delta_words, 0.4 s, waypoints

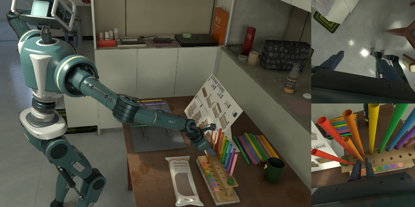R 299 875 1032, 64 76 12, 20 -1 -98, 14. L -518 670 1821, 0 100 0, 66 0 -75, 110. Base. Camera 1766, 2 52 85, 100 -4 0

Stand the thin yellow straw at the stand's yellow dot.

R left 10 up 2 near 2 tipaway 0 L right 0 B500500500
